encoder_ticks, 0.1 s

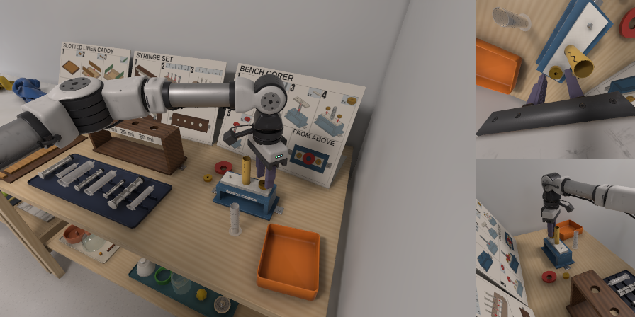R joints 3 96 92 68 84 90 155, 748 -386 102, 1 -1 -100, 72 69 0, 36. Torso joints 661. Base. Camera 272 -501 529, 74 29 -60, 36 -93 -1
2086,3142,3097,2817,3000,3070,3817,36,661,0,0,2048

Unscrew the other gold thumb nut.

2084,3136,3101,2822,3005,3063,3814,33,661,0,0,2048
